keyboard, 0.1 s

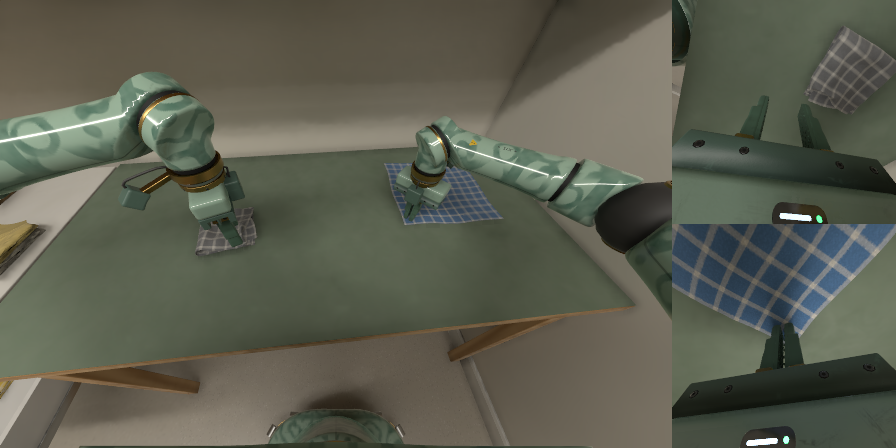R 196 439 398, -1 100 1, 77 1 -64, 4. L -194 331 262, 1 100 -1, -43 1 90, 40. Base. Head 0 50. Camera 1252, 0 77 64, 100 0 0

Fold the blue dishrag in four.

R> a6 s7 z3
